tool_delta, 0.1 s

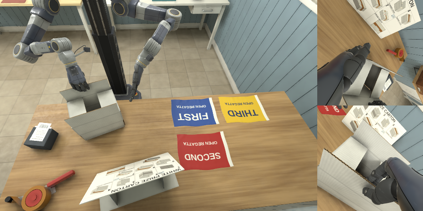R -387 684 551, 0 100 0, 47 0 -89, 0, tips 17 37 124, 24 51 126, 4 51 124, -13 49 121, -27 49 109. L -173 583 500, -94 14 -32, -29 -82 49, 30, tips 56 -104 74, 27 -143 97, 4 -153 102, -17 -145 98, -40 -124 84. Base. Camera 1745, 3 84 54, 100 -3 0

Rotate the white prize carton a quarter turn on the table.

R487504500500500485500t501522491i496486494m500498499r500499499l500501500 L500500500500500500501t500500500i500500500m500499499r500500500l500500500 B500500500
